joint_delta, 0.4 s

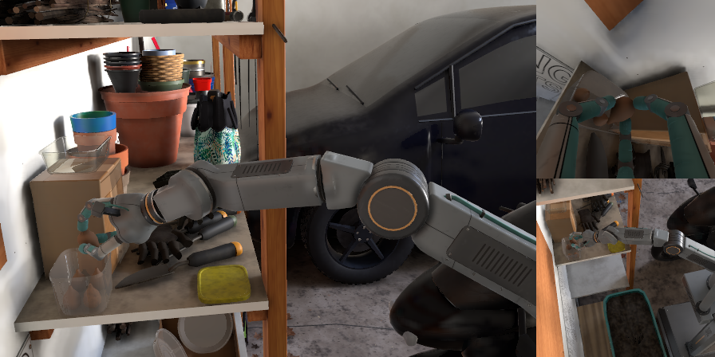R joints -67 56 43 -13 20 63, 416 811 136, 39 81 -44, 88 -18 45, 29, tips 0 -25 145, 18 10 144, -19 11 145. Torso joints 592. Camera -499 603 516, 95 -13 -30, -14 -99 -2

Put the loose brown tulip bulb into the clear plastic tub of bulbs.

R500528456501518490485t500505499i497498499m502497499
